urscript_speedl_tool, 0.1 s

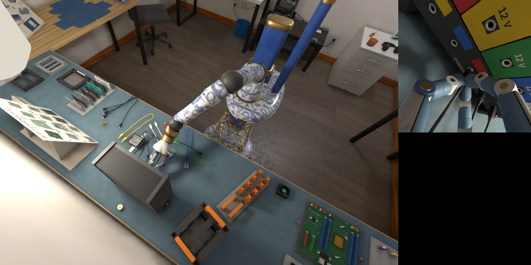R -174 883 327, -44 54 -72, -88 -42 22, 2, tips 0 -9 146, 7 4 143, -8 5 146. Base. Camera 953, 6 85 52, 100 -7 0

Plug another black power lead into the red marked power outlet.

speedl(in_tool([0.010, 0.004, 0.013, 0.00, 0.00, 0.00]), a=5)
rq_move(247)
set_thumb([0.000, 0.000, 0.000])
set_index([0.000, 0.000, 0.000])
set_middle([0.000, 0.000, 0.000])
set_base([0.000, 0.000, 0.00])
